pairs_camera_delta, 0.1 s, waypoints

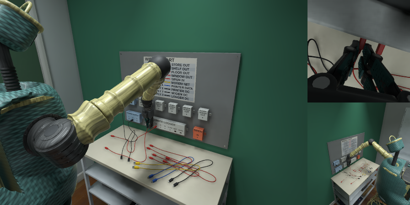R -33 183 1393, 8 90 43, 85 16 -51, 11. Camera 766, -2 -94 -34

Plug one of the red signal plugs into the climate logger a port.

position x=+0 y=+0 z=+1 rotation rx=+0.2 ry=+0.0 rz=-0.2 grip=+10
